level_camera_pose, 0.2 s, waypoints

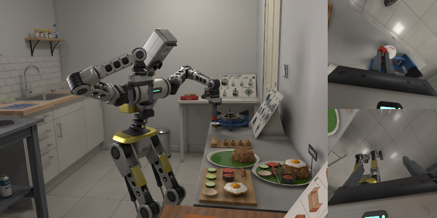R -109 209 1258, 0 100 0, -66 0 -75, 110. L 325 418 1858, 0 100 0, -17 0 99, 9. Base. Camera 534, -1 19 98, 100 4 0
R473552565500600500434500425110 L581605714500600500483500599009 B500500500

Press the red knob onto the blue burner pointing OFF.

L583605719500600500509500600000
